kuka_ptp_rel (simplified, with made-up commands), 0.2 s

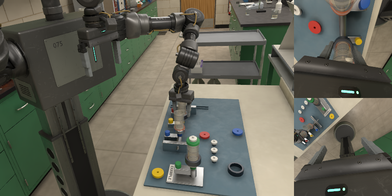R joints 135 8 -86 124 -69 42 -144, 315 -33 494, 0 0 -100, 0 -100 0, 110. L joints 87 61 -122 129 -63 -22 -107, 333 377 112, 0 0 -100, -98 -19 0, 58. Torso joints 845. Camera 873 -485 738, -58 67 -46, 78 62 -9

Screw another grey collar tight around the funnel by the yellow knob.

R: PTP_REL {A1 0.07, A2 0.00, A3 0.00, A4 -0.10, A5 -0.03, A6 0.10, A7 -0.09}
L: PTP_REL {A1 -0.06, A2 0.16, A3 0.31, A4 -0.14, A5 -0.16, A6 0.24, A7 -24.36}
L: GRIP(51.5)
